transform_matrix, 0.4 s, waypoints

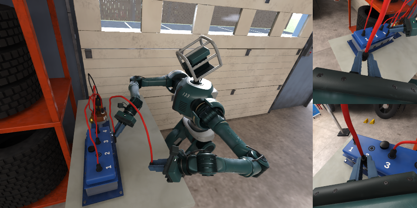R 557 144 214, 65 54 -53, 64 -77 -1, 13. L 445 441 298, 65 -55 -53, -65 -76 0, 15. Base. Camera 603 813 839, -31 -78 -54, -95 31 8
right matrix: 0.419 0.636 0.647 0.557 0.332 -0.771 0.543 0.144 0.845 -0.013 -0.535 0.214; gripper: 0.013
left matrix: 0.404 -0.646 0.648 0.445 -0.340 -0.763 -0.550 0.441 0.850 0.002 -0.528 0.298; gripper: 0.015
base: 0.000 0.000 0.000

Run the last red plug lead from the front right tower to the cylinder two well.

right matrix: 0.414 0.635 0.653 0.573 0.333 -0.773 0.540 0.183 0.847 -0.006 -0.531 0.205; gripper: 0.000
left matrix: 0.404 -0.645 0.649 0.449 -0.341 -0.764 -0.548 0.467 0.849 0.000 -0.528 0.299; gripper: 0.000
